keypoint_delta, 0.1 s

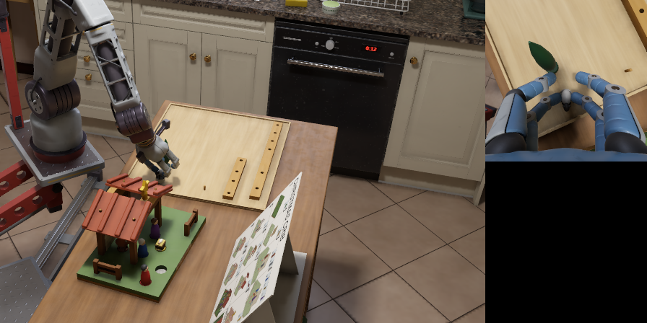R -169 1201 1638, 27 88 38, 82 0 -57, 29, tips 18 -22 147, 18 22 147, -18 14 145, -18 -15 145. Base. Camera 1253, 3 58 81, 100 -5 0

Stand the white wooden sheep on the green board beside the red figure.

R499475500500500499500500499t500500500i500500500m500494497r500506498 B500500500
